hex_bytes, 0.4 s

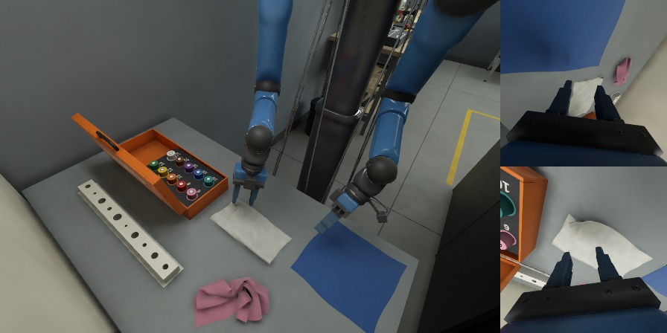R 1 614 493, -18 97 -18, 98 18 0, 45. L 238 607 393, -55 79 -27, -52 -58 -63, 44. Base. Camera 701, 3 69 73, 100 -4 0

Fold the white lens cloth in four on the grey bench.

70F87287974F8E7B1085780080080080080080088E800800800
